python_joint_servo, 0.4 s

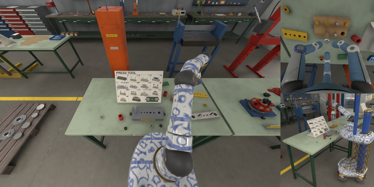R joints 7 58 -48 54 39 82 -108, 597 -273 1030, -1 0 -100, 45 89 0, 30, tips 0 -23 146, 20 12 146, -20 11 147. Torso joints 583. Base. Head 0 50. Camera 18 150 1603, 65 0 -76, 0 -100 0
arm.servo_j([0.119, 1.007, -0.838, 0.951, 0.683, 1.429, -1.877])
arm.gripper.move(0.030)
arm.move_thumb(0.000, -0.023, 0.146)
arm.move_index(0.020, 0.012, 0.146)
arm.move_middle(-0.020, 0.011, 0.147)
torso.move(0.583)
base.move(0.000, 0.000, 0.000)
head.move(0.001, 0.869)

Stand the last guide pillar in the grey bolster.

arm.servo_j([0.114, 1.027, -0.859, 0.955, 0.713, 1.412, -1.889])
arm.move_thumb(0.000, -0.024, 0.146)
arm.move_index(0.020, 0.011, 0.146)
head.move(-0.001, 0.869)
